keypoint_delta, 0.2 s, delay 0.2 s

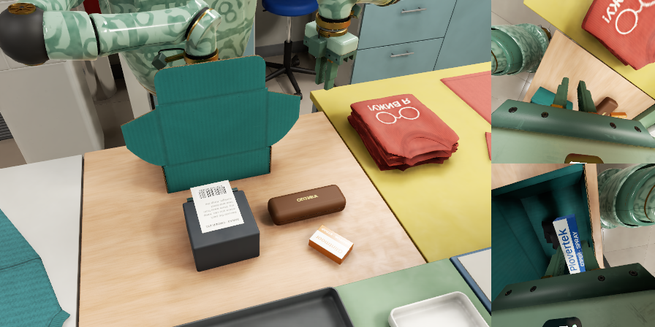R -95 544 745, 0 100 -1, -26 1 97, 30. L 168 495 796, 0 100 2, 57 2 -82, 18. Base. Camera 656, -1 68 73, 100 2 0

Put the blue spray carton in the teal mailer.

R501534499498500510503500491 L500500500500500500500500500 B500500500
